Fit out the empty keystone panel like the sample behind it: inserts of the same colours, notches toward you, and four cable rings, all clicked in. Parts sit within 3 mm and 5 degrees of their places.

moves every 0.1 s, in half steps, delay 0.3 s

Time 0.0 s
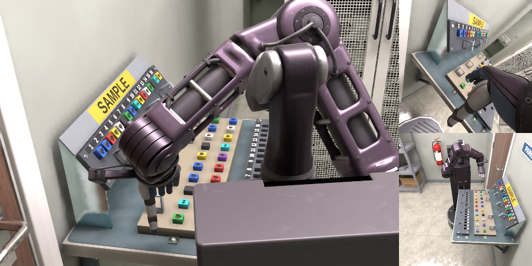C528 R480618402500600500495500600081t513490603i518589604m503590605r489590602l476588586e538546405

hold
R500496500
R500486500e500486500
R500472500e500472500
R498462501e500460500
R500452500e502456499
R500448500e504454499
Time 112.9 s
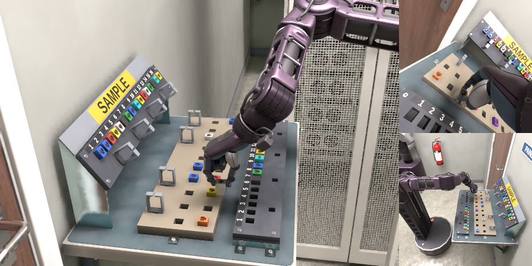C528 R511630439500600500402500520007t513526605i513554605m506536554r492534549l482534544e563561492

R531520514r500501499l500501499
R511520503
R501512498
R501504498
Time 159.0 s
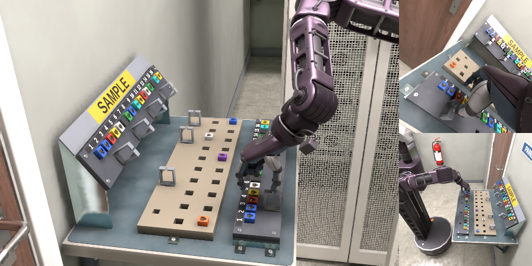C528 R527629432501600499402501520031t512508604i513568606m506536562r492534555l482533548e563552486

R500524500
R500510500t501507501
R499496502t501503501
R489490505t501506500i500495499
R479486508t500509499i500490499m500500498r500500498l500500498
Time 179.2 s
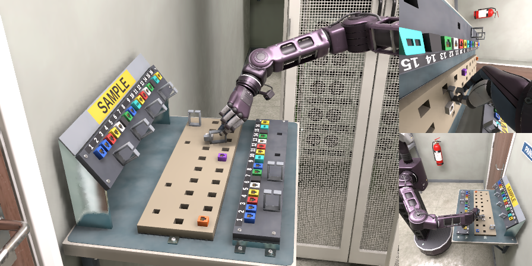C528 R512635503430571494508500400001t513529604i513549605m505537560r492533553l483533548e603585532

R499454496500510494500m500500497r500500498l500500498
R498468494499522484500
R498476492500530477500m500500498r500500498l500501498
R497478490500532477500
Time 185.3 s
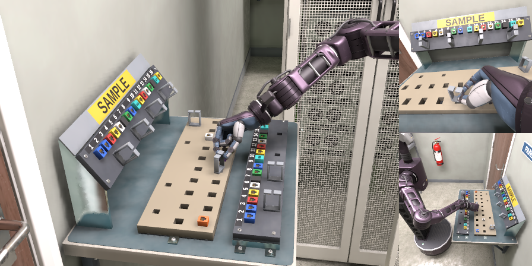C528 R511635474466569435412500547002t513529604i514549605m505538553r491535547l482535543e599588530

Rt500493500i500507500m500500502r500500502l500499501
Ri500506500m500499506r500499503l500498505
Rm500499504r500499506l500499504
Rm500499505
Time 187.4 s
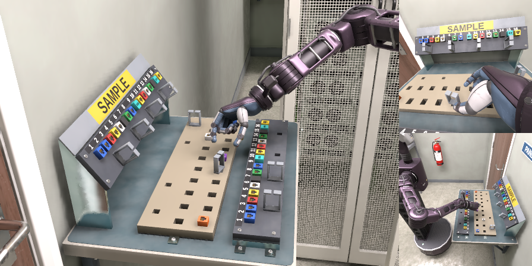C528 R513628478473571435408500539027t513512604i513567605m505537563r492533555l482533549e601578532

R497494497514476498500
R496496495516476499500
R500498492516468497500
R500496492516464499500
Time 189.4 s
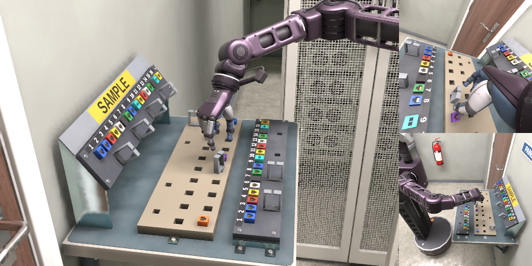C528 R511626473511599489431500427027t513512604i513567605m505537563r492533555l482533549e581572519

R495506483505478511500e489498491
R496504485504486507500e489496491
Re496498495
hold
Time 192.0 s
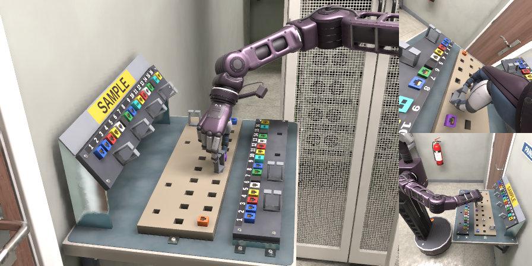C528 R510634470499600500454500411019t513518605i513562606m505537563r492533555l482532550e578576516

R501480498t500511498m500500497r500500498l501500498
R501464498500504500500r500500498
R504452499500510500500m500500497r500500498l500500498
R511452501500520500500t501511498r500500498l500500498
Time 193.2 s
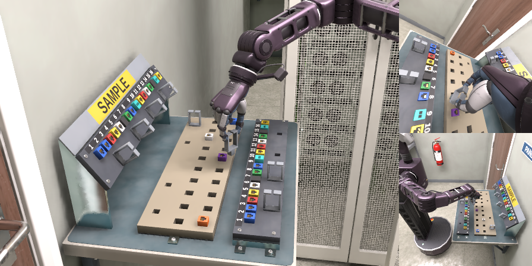C528 R517622473500600500426500433018t513519604i513560605m505537554r492533549l482533544e588562524

R541500513500538500500t502511498r500501499l500501499
R541500511500538500500
R541498511500540500500
R541498511500540500500
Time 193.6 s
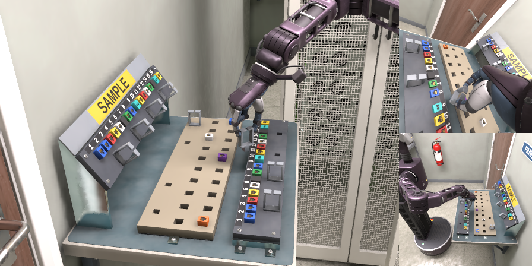C528 R526621476500600500410500456018t513519604i513560605m505538553r492534548l482534544e596559528

R541500511500540500500r499501499
R541502511499538498500
R541502511499538498500
R534512511501536498500e505504503
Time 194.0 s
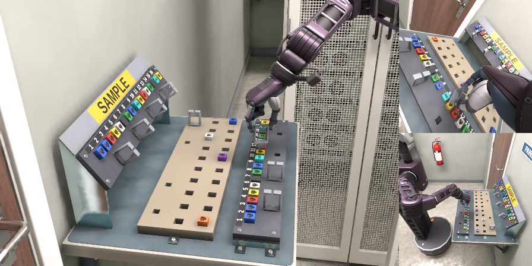C528 R535621479499600500401499484018t514519604i513561605m505538553r492535547l482535543e602560532

R525526507502530499500e496508499
R515528502500518500500
R506522498
R501512498
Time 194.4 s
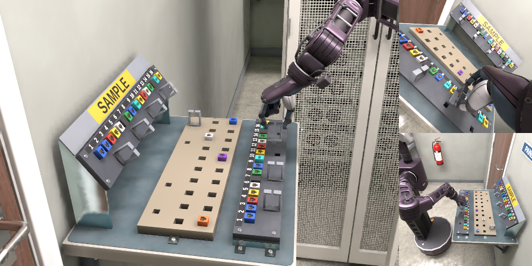C528 R543622482500600500401500511018t514519604i513561605m505538553r491536547l482535543e605562533

R501506498502500499500
hold
hold
hold
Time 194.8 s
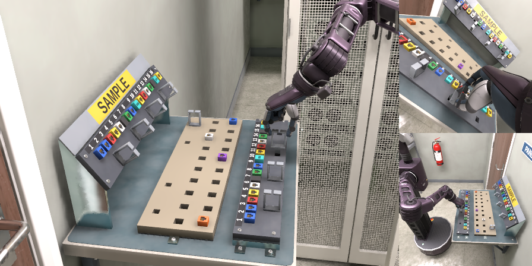C528 R545627483500600500402500519018t514519604i513561605m505538553r491536547l482535543e604564533

R499500498501500498500
R497502497504500493500
R497506497
R499508496
R501510498
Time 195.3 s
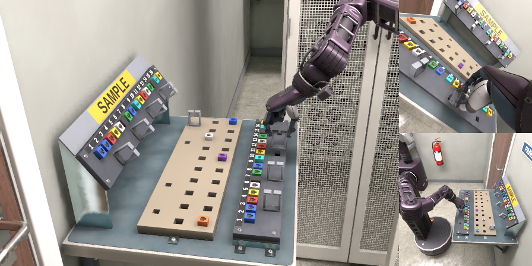C528 R545628483501600501402501519018t514519604i513561605m505538553r491536547l482535543e604564533

R502512499
R501512498
R499512498
R499508498
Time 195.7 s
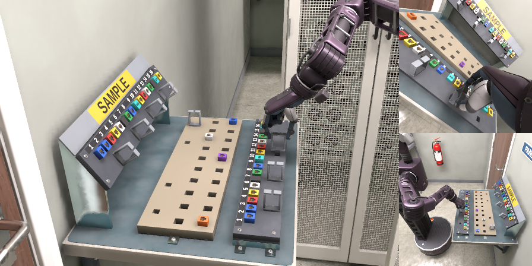C528 R545629483503600502402503519018t514519604i513561605m505538553r491536547l482535543e602564532

hold
R501500498
hold
Rt500511498i501489498
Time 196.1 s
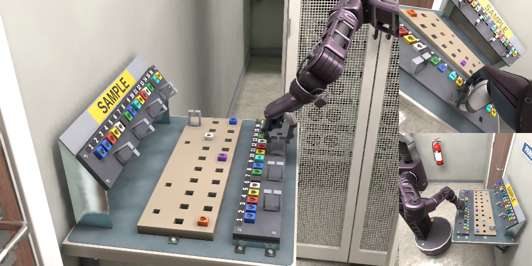C528 R545632483503600502402503519018t514519604i513561605m505538553r491536547l482535543e601566532

Rt500505499i500495499
R501500498t500499500i500501500
Rt500497500i500502500
Rt500496500i500504500
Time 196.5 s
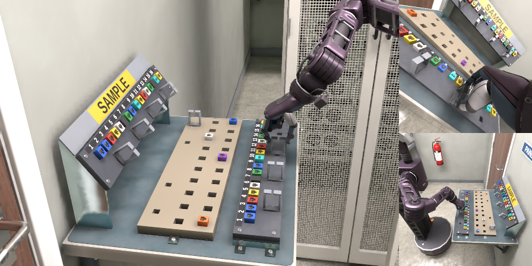C528 R545632483503600502402503519018t513519604i513561605m505538553r491536547l482535543e601566532

R499494498499500502500t500494500i500506500m500499503r500499502l500499502
R500482500497500505500i500504500m500499506r500499503l500499503
R496476501498500507500m500498506r500498506l501498505
R490478501m500499506r500500504l500499502
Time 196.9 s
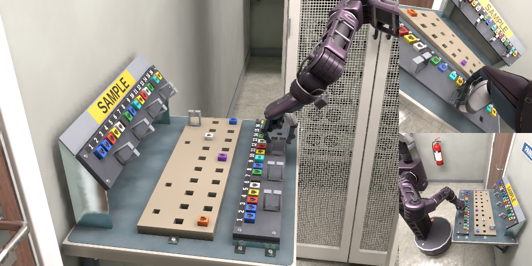C528 R545632483503600502402503519023t513516604i513564605m505538553r491536547l482535543e601566532

R476486503m500500504r500500502l501498503
R464494506r500500502l501499502
R466504506e486494494
R480516504m500500501e488500495
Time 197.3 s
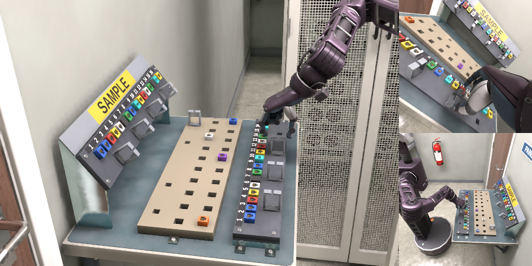C528 R543628483500600501402500519028t513511604i513567605m505536560r491534552l482533547e603565533

R492522500r500500502l500500501
R500526500t499500500
R502530499
Rt500501501
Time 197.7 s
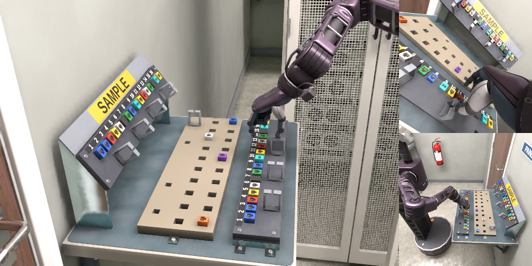C528 R537629485500600500402500519029t513510604i513567605m505536562r491534554l482532549e600564531

Rt501501501
Rt501501502
hold
R501516502t502501502
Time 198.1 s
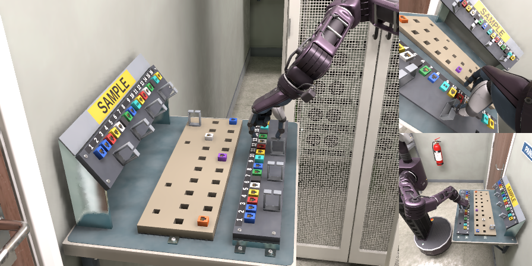C528 R537629484501600500402501519029t511511603i513567605m505536562r491534555l482532550e599564531

R501502502t502502501i500499500
R495492506t501503500i500496500
R489488512t500508499i500492499m500500498r500500498l500501499
R479486521t499500500i499500500m499500500r500500501l500500501
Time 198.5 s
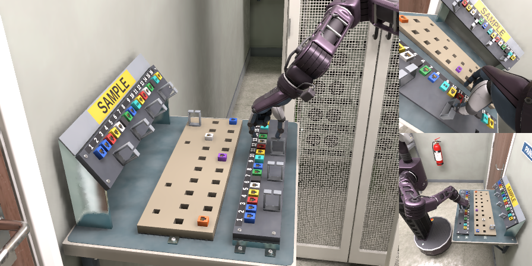C528 R537629484501600500402501519028t512512605i513567605m505536562r491534555l482532550e600564531

R466490533t500498500i500503500r500500501
R450496550m500500501r500500501e502496501
R439500561e498494499
R432498567e488496493
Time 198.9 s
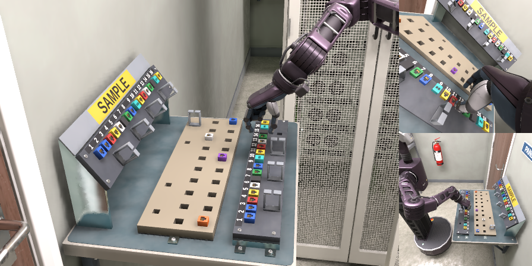C528 R534627488500600500402500519022t513515605i513563605m505536561r491534555l482533550e601564532

R431498570e483496490
R431498570
R431498570
R432498567
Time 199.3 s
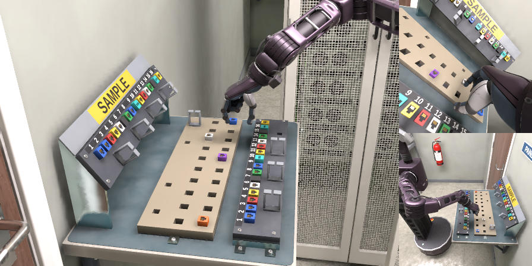C528 R520627501500600500402500519026t513513605i513566605m505536562r491534556l482532550e599563531

R432498567
R439500561
R450502550
R464504535
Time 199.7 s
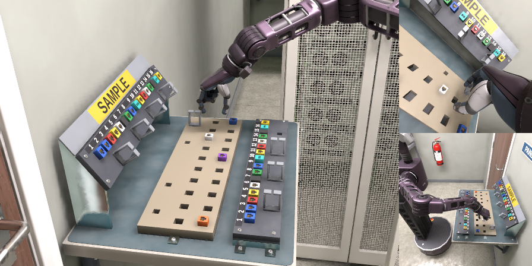C528 R506627517500600500402500519026t513513605i513566605m505536562r491534556l482532550e593564527

R479506521
R490504509
R496502501
hold
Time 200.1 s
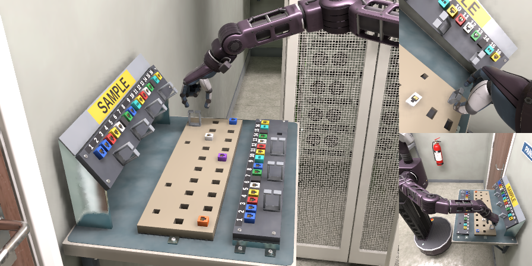C528 R496627527500600500402500519026t513513605i513566605m505536562r491534556l482532550e585568522

hold
R501502498
R501516498
R501528498
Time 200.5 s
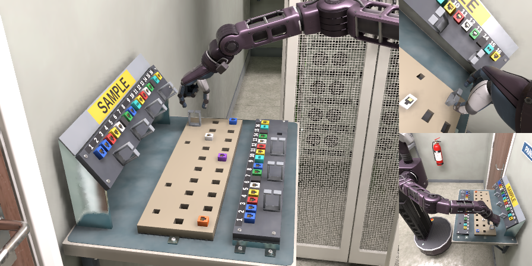C528 R495628528500600500402500519026t513513605i513566605m505536562r491534556l482532550e583570521

R501526498
R501514498
R501506498
hold
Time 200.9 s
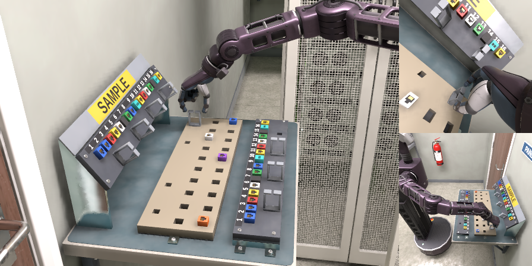C528 R494632528500600501402500519026t513513605i513566605m505536562r491534556l482532550e583572521

hold
Rt500506500i500495500
hold
Rt500506500
Rt500505500i500496500
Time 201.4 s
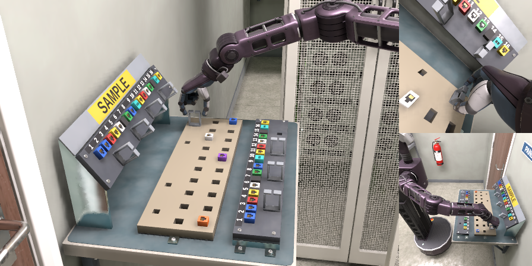C528 R494634528500600501402500519026t513513605i513566605m505536562r491534556l482532550e582573520

Rt500501500i500499500
Rt500505499i500495499m500500499r500500499l501501499
Rt500509498i501490498m500500497r500500497l501500498
Rt500512497i501488498
R503496497t501511497m500500497l501500498
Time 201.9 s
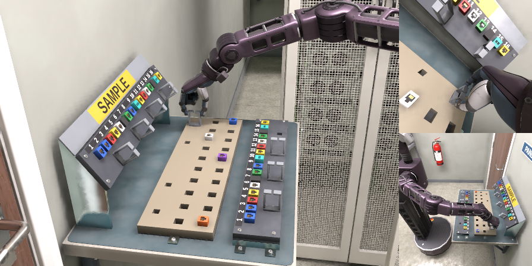C528 R494634528500600501402500519019t513518605i513562605m505536562r491534555l482532550e582573520

R503490497t501512498i501488498m500500497r500500498l501500498
R501482498r500500498
R501472498m500500497r500500498l500500498e498484501
R505464496e507476504
R517458493t501512497m500500497r500500498l500500498e520468513
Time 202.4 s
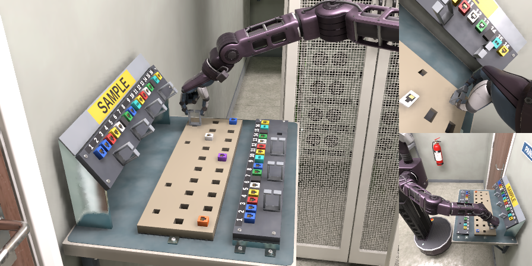C528 R495633528500600501402500519017t513519604i512561605m505536558r492534553l483533548e583572521

R535460486
R566472477
R592486467m500501499r500501498l500501499
R605496461
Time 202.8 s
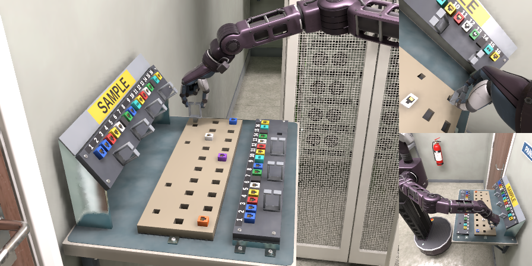C528 R496626527500600501402500519017t513519605i512561605m505537555r492534551l482533546e584568522

R609498458498500499500
R609500460
R609500460r500501499l500501499e585508528
R607500461e583514522
